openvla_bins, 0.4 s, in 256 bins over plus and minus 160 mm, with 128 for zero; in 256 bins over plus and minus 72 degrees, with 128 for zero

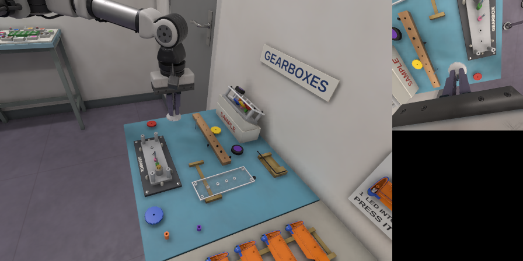R -68 -61 609, -4 77 63, -94 19 -30, 8. Base. Camera 444, 5 -78 -63

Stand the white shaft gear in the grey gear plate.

91 160 95 128 128 128 13 128 128 128
